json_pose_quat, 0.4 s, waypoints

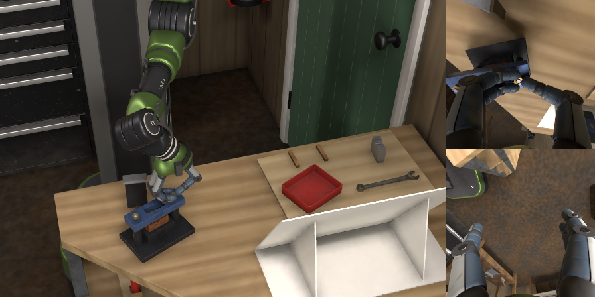R 660 -198 185, 0 0 -100, 100 0 0, 126, tips 0 -75 146, 12 74 147, -12 74 147. L 541 245 99, 1 0 -100, -46 89 -1, 1, tips 0 10 129, 12 -9 130, -12 -8 130. Base. Camera 1667 447 1285, -74 -6 -67, -8 100 0
{"right": {"position": [0.660, -0.198, 0.185], "rotation": [0.001, -0.707, -0.707, 0.001], "gripper": 0.126, "thumb": [0.000, -0.075, 0.146], "index": [0.012, 0.074, 0.147], "middle": [-0.012, 0.074, 0.147]}, "left": {"position": [0.541, 0.245, 0.099], "rotation": [0.003, -0.236, 0.972, -0.002], "gripper": 0.001, "thumb": [0.000, 0.010, 0.129], "index": [0.012, -0.009, 0.130], "middle": [-0.012, -0.008, 0.130]}, "base": [0.000, 0.000, 0.000]}

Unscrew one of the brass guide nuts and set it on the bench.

{"right": {"position": [0.661, -0.198, 0.184]}, "left": {"position": [0.542, 0.245, 0.101], "rotation": [0.000, -0.003, 1.000, -0.001], "gripper": 0.011, "thumb": [0.000, 0.015, 0.129], "index": [0.012, -0.015, 0.130], "middle": [-0.012, -0.014, 0.130]}}
